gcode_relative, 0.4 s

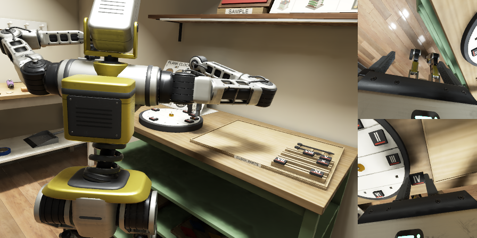R 321 -284 101, 0 0 -100, -67 -74 0, 35. L 360 162 172, 0 0 -100, 0 -100 0, 110. Base. Camera -744 -204 388, 96 -2 -29, 1 -100 8

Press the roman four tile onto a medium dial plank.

T1 G91 G1 X39.6 Y52.5 Z-13.9 A-0.1 B0.0 C-0.9 S24.8
